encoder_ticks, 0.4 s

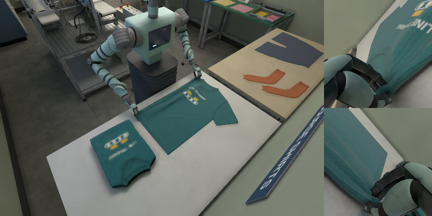R joints -41 37 -2 127 19 -31 32, 250 -355 24, 26 0 -96, 96 0 26, 12, tips 13 27 104, 17 52 105, 3 52 105. L joints -34 42 -22 133 -9 -46 66, 249 273 25, 26 0 -97, -97 0 -26, 12, tips 13 -27 104, 18 -52 105, 3 -53 105. Torso joints 316. Base. Camera 884 -634 928, -48 39 -78, 63 78 0
1582,2471,2029,3492,2260,1694,2413,12,13,27,104,17,52,105,3,52,105,1657,2531,1799,3560,1945,1521,2803,12,13,-27,104,18,-52,105,3,-53,105,316,0,0,2048

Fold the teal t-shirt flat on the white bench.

1578,2486,2040,3520,2284,1659,2429,28,13,19,104,17,58,105,3,58,105,1657,2544,1807,3587,1976,1496,2801,27,13,-21,104,18,-58,105,3,-58,105,316,0,0,2048
